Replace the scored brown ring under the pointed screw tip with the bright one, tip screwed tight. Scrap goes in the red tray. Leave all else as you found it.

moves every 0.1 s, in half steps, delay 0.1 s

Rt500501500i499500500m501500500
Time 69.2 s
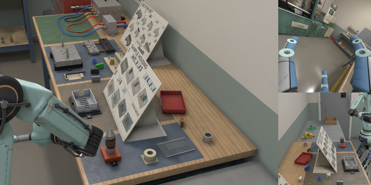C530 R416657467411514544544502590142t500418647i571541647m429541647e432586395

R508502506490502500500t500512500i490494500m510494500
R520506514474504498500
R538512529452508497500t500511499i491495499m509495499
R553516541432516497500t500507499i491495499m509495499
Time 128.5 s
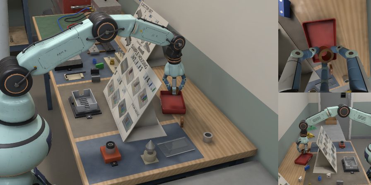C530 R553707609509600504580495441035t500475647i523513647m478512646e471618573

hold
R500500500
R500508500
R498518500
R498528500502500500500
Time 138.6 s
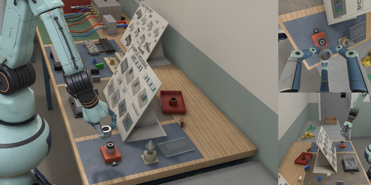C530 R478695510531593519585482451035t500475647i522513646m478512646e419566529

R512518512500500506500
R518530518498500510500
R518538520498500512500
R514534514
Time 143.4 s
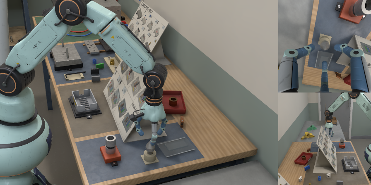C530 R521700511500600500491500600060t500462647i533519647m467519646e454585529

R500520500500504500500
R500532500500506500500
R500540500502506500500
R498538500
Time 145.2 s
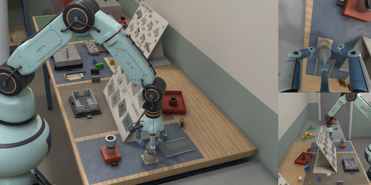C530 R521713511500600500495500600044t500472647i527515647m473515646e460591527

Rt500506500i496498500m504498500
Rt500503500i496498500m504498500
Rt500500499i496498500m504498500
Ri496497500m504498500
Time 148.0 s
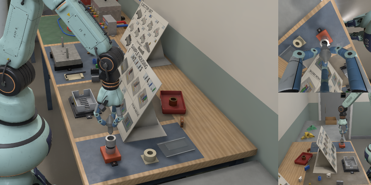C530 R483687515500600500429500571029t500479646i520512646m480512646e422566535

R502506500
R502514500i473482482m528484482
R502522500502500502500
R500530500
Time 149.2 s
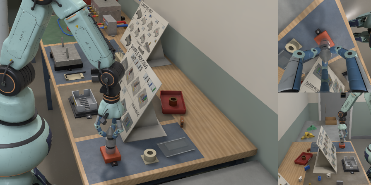C530 R483701515499600500429499571029t500479646i521512646m480512646e432570532

hold
hold
R500504500500524500500
R500504500500550500500
R500502500500578502500
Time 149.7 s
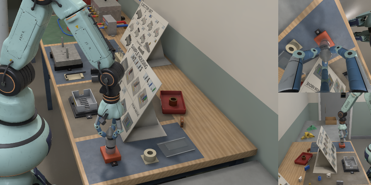C530 R483701515499600501434499575029t500479646i521511646m481512646e432570532

R500502500500600502500m526483483
R498502500500610500500
R498502500500612500500
R498502500500612502500
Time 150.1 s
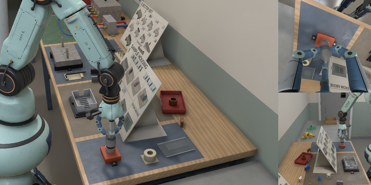C530 R483701514499600502497498600029t500479646i521511646m481513646e432570532

R498502500498612502500i471484481m525482483
R498502502498612500500
R498502502500612500500
R500502502500612500500
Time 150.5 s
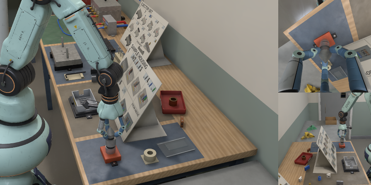C530 R483701514500600501573499569029t500479646i521511646m481512646e432570532

R500502502500612502500
R500502502500610502500
R500502502498612502500
R500502502498610500500
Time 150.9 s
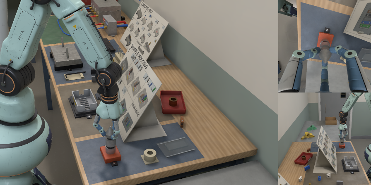C530 R482701515501600501600499492029t500479646i521511646m480512646e431570532

R500502502500612500500
R500502502500612500500
R502502502498612502500
R502502502498610502500
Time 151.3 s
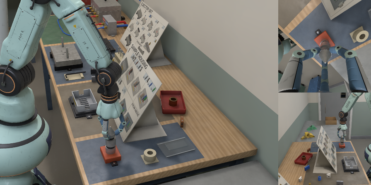C530 R482701515501600500560499420029t500479646i520511646m480512646e431570532

R502500502500610500500
R502500502500612500500
R502502500498612500500
R502500500498612502500
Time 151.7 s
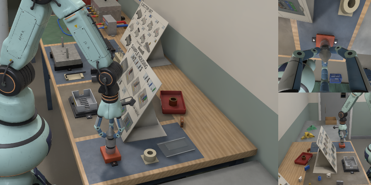C530 R483701515500600499481499402029t500479646i520512646m480512646e432570533

R502500500500612502500
R502500500500610500500
R502500500498602500500
R502500500498564500500
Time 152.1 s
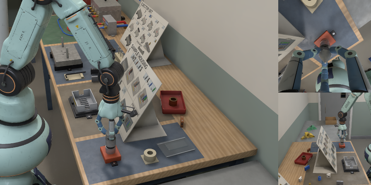C530 R483701515499600500414499449029t500479646i520512646m480512646e432570532

hold
hold
hold
Rt500512495i485491493m514490493
Rt500499500i499500500m501500500
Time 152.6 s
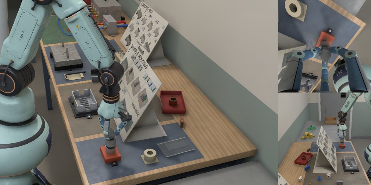C530 R483701515499600499403499475029t500479646i521512646m480512646e432570532

Rt500498500i502501500m498501500
R500502500t500496500i503502500m497502500
Rt500492500i505503500m494503500
Rt500492500i506503500m493503500
Rt500495500i503501500m497501500
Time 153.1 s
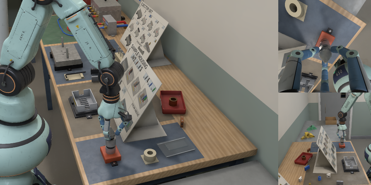C530 R483701515499600499403499474038t500474647i524514646m477514646e433570532

hold
R500500500502474500500i499500500
R500500500502428500500
R500500500500396500500
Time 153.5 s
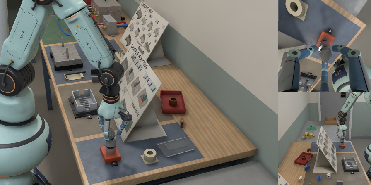C530 R483701515499600500406499467046t500469647i527515646m473515646e433570532

R500500500500386500500
R500500500502384500500
R500500500502384500500
R500500500502386500500
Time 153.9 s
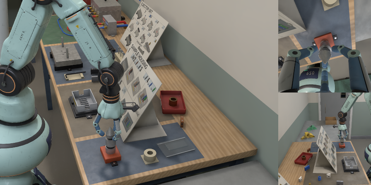C530 R483701515500600499460499408045t500469647i527516646m474515646e432570532

R500500500502384500500
R500500500502384500500
R500500500502386500500
R500500500502384500500
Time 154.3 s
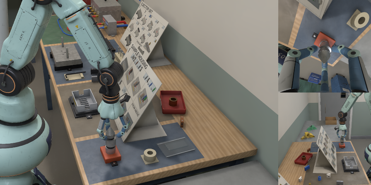C530 R483701515500600500544500410045t500469647i527516646m474515646e432570532

R500500500502384500500
R500500500502384500500
R500500500502382500500
R500500500502384500500
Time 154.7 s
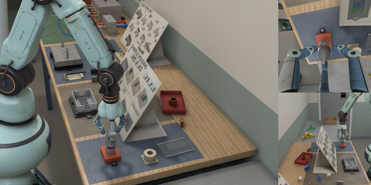C530 R483701515500600500597500476045t500469647i527516646m474515646e432570532

R500500500502386500500
R500500500500386498500
R500500500500386498500
R498500500500386500500
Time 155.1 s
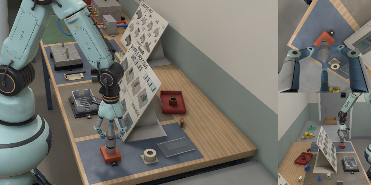C530 R483701515500600501580500560045t500469647i527516646m474515646e432570532

R498500500502384500500
R500500500502386500500
R500500500500384500500
R500500500500386498500
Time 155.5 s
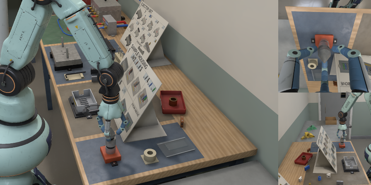C530 R483701515499600501496499600045t500469647i527516646m474515646e432570532

R500500500502384498500
R500500500502408500500
R500500500500456500500
hold
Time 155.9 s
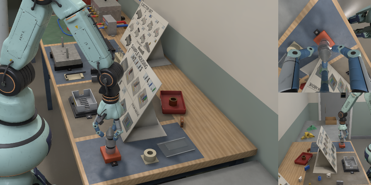C530 R483701515499600501433499574045t500469647i527516646m474515646e432570532

hold
Rt500505500i497498501m503498501
hold
Rt500505500i496497500m504498500
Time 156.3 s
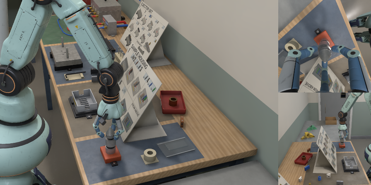C530 R483701515500600500429500571042t500472647i526515647m475515647e432570532

Rt500505500i495497500m505497500
Rt500505500i495497500m505497500
Rt500501500i498499500
Ri500500499m505497499
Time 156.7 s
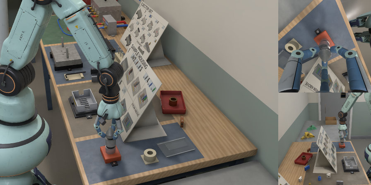C530 R483701515500600500430500571033t500476647i522513648m479512647e432570532

Rt500510496i488493494m511494495
Rt500519492i477487488m520488489
Rt500519491i477487488m520488488
R500500500500508500500t500518492
R500500500500548500500
R500500500500592500500
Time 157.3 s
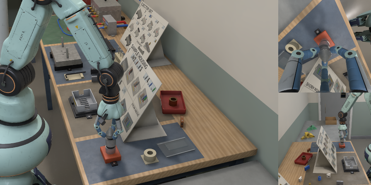C530 R483701515500600500435500576030t500477646i521512646m481511646e432570532

R500500500500612500500
R500498500500614500500t500520491i476485487m522487487
R500500502500616502500t500522489i473484484m525485484
R500500502500616502500t500524488i471483482m527484482
